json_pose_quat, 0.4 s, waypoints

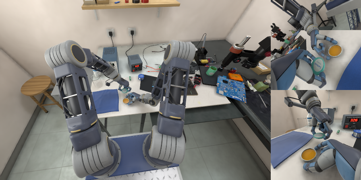R 555 -4 9, -14 77 -62, 98 18 1, 35, tips 16 8 105, 14 74 106, 6 37 55, -8 36 49. L 629 14 37, -12 3 -99, 23 97 0, 29, tips 13 -11 95, 14 -67 95, 5 -38 53, -8 -36 47. Camera 137 -9 679, 61 -7 -79, -12 -99 0
{"right": {"position": [0.555, -0.004, 0.009], "rotation": [0.334, -0.575, -0.691, -0.283], "gripper": 0.035, "thumb": [0.016, 0.008, 0.105], "index": [0.014, 0.074, 0.106], "middle": [0.006, 0.037, 0.055], "ring": [-0.008, 0.036, 0.049]}, "left": {"position": [0.629, 0.014, 0.037], "rotation": [0.059, -0.114, -0.992, -0.009], "gripper": 0.029, "thumb": [0.013, -0.011, 0.095], "index": [0.014, -0.067, 0.095], "middle": [0.005, -0.038, 0.053], "ring": [-0.008, -0.036, 0.047]}}

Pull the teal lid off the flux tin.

{"right": {"position": [0.555, -0.004, 0.007], "rotation": [0.337, -0.577, -0.689, -0.279], "gripper": 0.049, "thumb": [0.011, -0.001, 0.104], "index": [0.012, 0.081, 0.105], "middle": [0.006, 0.037, 0.062], "ring": [-0.008, 0.033, 0.056]}, "left": {"position": [0.647, 0.008, 0.008], "rotation": [0.061, -0.111, -0.992, -0.006], "gripper": 0.014, "thumb": [0.014, -0.024, 0.093], "index": [0.015, -0.055, 0.093], "middle": [0.005, -0.037, 0.054], "ring": [-0.008, -0.035, 0.048]}}
